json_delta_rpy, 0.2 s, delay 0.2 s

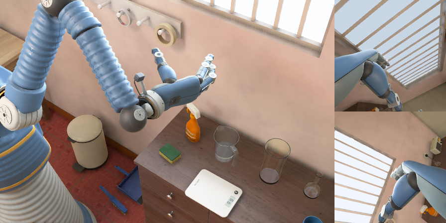R 439 -704 737, 83 56 0, 55 -81 -20, 154, tips 26 -17 196, 37 167 199, 7 168 200, -22 168 194. L 597 23 783, -1 -100 -2, -100 1 0, 154, tips 26 17 196, 37 -167 198, 7 -168 200, -22 -169 194. Camera -413 -1278 1595, 54 41 -74, 58 -81 -2

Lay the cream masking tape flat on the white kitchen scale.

{"right": {"position": {"x": 3.5, "y": 3.1, "z": -8.3}, "rotation": {"roll": -1.7, "pitch": -0.2, "yaw": 0.0}, "grip": 0.95, "thumb": {"thumb_x": 0.0, "thumb_y": 7.3, "thumb_z": 2.1}, "index": {"index_x": 0.0, "index_y": -7.5, "index_z": 1.1}, "middle": {"middle_x": 0.0, "middle_y": -4.2, "middle_z": 0.0}, "ring": {"ring_x": 0.0, "ring_y": -4.0, "ring_z": 0.0}}}
